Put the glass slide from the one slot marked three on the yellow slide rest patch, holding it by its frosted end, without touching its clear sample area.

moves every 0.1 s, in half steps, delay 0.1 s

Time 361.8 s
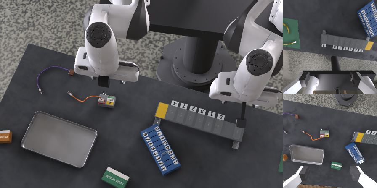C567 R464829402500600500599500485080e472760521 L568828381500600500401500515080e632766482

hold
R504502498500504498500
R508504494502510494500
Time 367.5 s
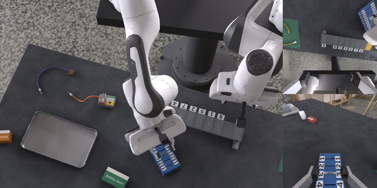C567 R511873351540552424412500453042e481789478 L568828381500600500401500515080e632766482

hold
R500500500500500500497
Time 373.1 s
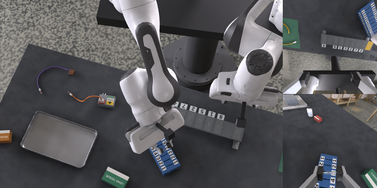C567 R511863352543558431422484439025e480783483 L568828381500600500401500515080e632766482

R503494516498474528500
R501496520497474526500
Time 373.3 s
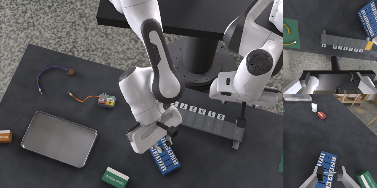C567 R511862354543562434431476432025e480782484 L568828381500600500401500515080e632766482

R499498522497474526500
R499498524496474528500
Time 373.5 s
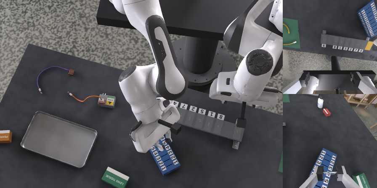C567 R511861356543566438441468426025e481780486 L568828381500600500401500515080e632766482

R499498526498474528500
R502498530497474526500
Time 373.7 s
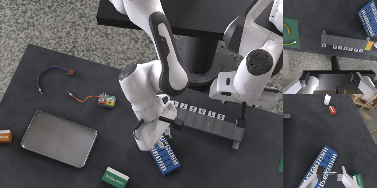C567 R511861359542569441453461421025e482778488 L568828381500600500401500515080e632766482

R500500532497476526500
R500504534498476528500
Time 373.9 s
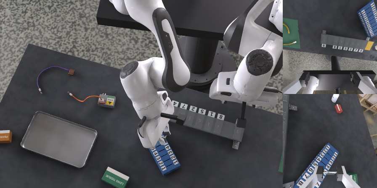C567 R511861363540574445468455417025e482775492 L568828381500600500401500515080e632766482

R500502536498474528500
R500504538498474528500
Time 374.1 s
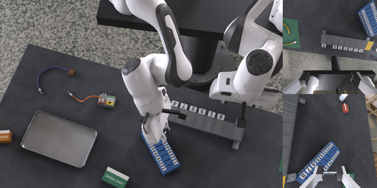C567 R511861366537576447478452415025e483774493 L568828381500600500401500515080e632766482

R498504538498474528500
R500506540499474528500
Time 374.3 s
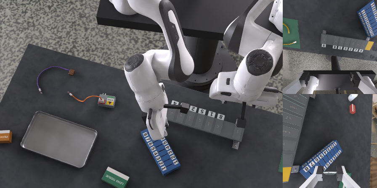C567 R511861370534579450492449414025e483772496 L568828381500600500401500515080e632766482

R500506542499474528500
R500508542497474526500
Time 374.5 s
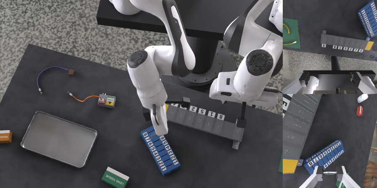C567 R511862375529583453510449415025e484770500 L568828381500600500401500515080e632766482

R500510542497474526500
R498510542498476528500
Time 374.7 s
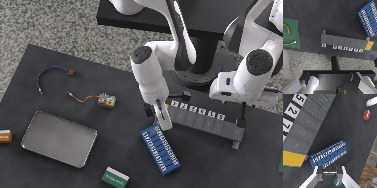C567 R511863380525586455524449417025e484768503 L568828381500600500401500515080e632766482

R500510542498474528500
R500512544498474528500
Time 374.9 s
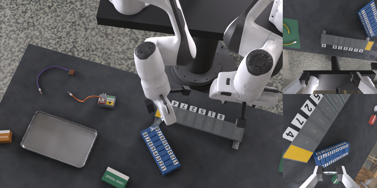C567 R511864385520588456537452421025e484767506 L568828381500600500401500515080e632766482

R498514542497474526500
R500514540497474526500
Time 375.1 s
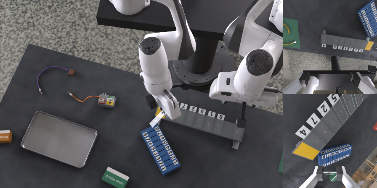C567 R511865388517589457547455425025e484766507 L568828381500600500401500515080e632766482

R500516538499474528500
R500518536498474528500
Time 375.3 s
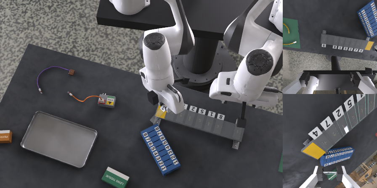C567 R511867393512590457559459431025e484765509 L568828381500600500401500515080e632766482

R500518534497474526500
R498522532497474526500
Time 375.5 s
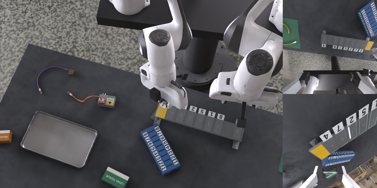C567 R511868397506590457570466437025e484764511 L568828381500600500401500515080e632766482

R499520528498474528500
R499522524498474528500
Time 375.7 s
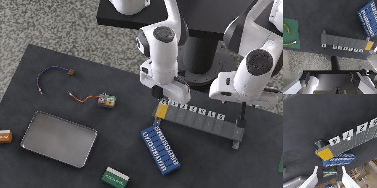C567 R511871400501590457579472445025e485764512 L568828381500600500401500515080e632766482

R499524520497474526500
R499526516497476526500
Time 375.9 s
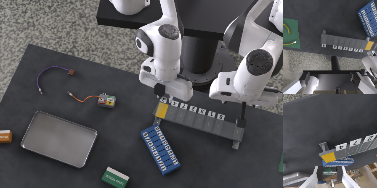C567 R511873403496589455587481454025e485764513 L568828381500600500401500515080e632766482

R499524512499478524500
R500520506499482520500
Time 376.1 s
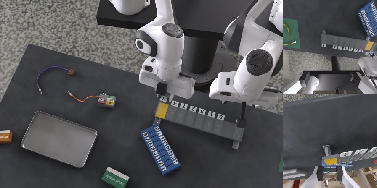C567 R511876405491588454592489462025e486764512 L568828381500600500401500515080e632766482

R500516502499486514500
R500508500500492506500
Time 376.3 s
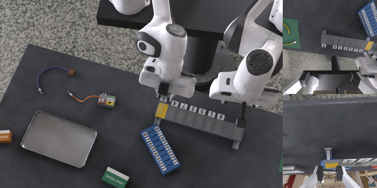C567 R510878406488587453595497469025e488765511 L568828381500600500401500515080e632766482

R500502500500496502500
hold
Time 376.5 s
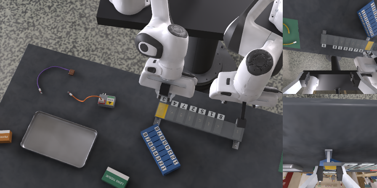C567 R510879406487587452596500473025e489765511 L568828381500600500401500515080e632766482

hold
R500510500
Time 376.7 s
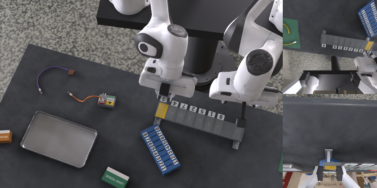C567 R510879406487587452596500473025e489765511 L568828381500600500401500515080e632766482

R500516500
R500516500
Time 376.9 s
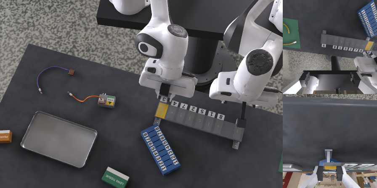C567 R510880406487587452596500473025e489765510 L568828381500600500401500515080e632766482

R500510500500500500510
R500506500500500500503
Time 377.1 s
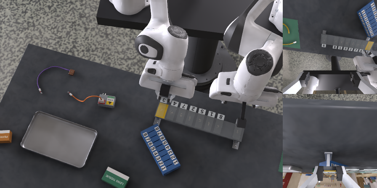C567 R510881406486587452596500473025e490766509 L568828381500600500401500515080e632766482

hold
hold
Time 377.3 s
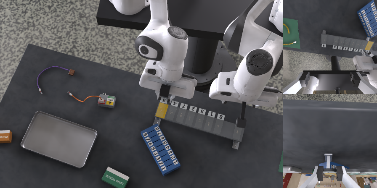C567 R511882406486587452596500473025e491766509 L568828381500600500401500515080e632766482

hold
hold
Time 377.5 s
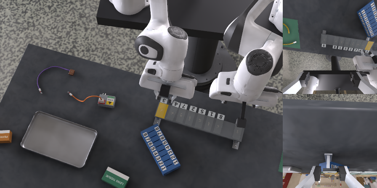C567 R511882406486587452596500473035e491766509 L568828381500600500401500515080e632766482

hold
hold
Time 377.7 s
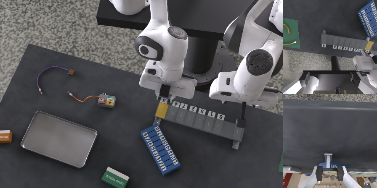C567 R510882406486587452596500473028e491766509 L568828381500600500401500515080e632766482

hold
R502492504
R503484510
R505474514
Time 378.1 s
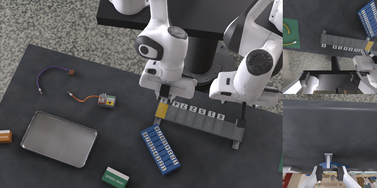C567 R511882406486587452596500473028e490766509 L568828381500600500401500515080e632766482

R505468518
R507456526
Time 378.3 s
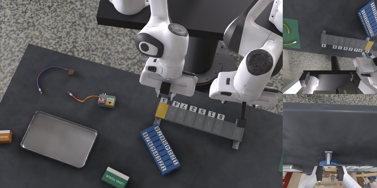C567 R511879407486587452596500473028e488764512 L568828381500600500401500515080e632766482

R508444534
R510438536
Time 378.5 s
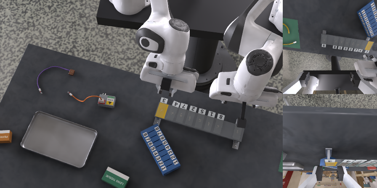C567 R512873411486586452596500473028e482761519 L568828381500600500401500515080e632766482

R510442532
R507456524
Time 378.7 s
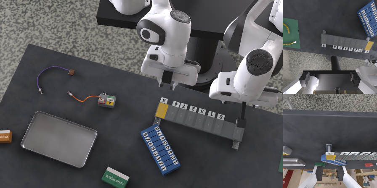C567 R513868414487586451596500473028e479760522 L568828381500600500401500515080e632766482

R505470516
R505486510
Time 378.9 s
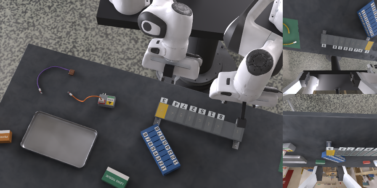C567 R514862417487586452596500473028e474758528 L568828381500600500401500515080e632766482

hold
hold
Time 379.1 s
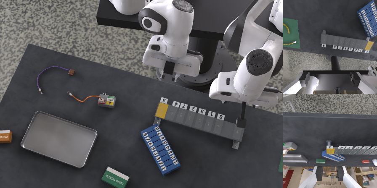C567 R514861418487587452596500473028e474758529 L568828381500600500401500515080e632766482

hold
hold
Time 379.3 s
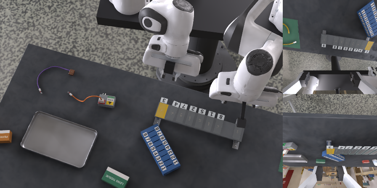C567 R514861418486587452596500473028e474758529 L568828381500600500401500515080e632766482

hold
hold
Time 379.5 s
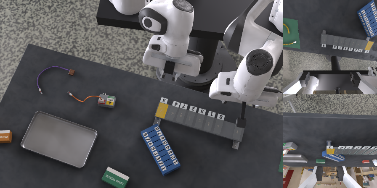C567 R514861418486587452596500473028e474758529 L568828381500600500401500515080e632766482

hold
hold
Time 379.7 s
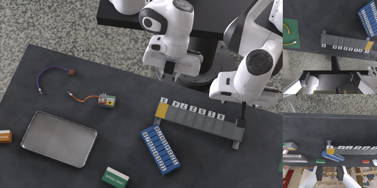C567 R514861418486587452596500473028e474758529 L568828381500600500401500515080e632766482

hold
hold
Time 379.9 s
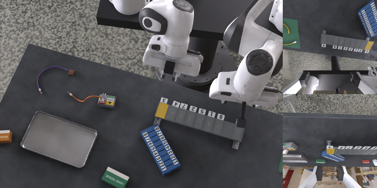C567 R514861418486587452596500473028e474758529 L568828381500600500401500515080e632766482

done
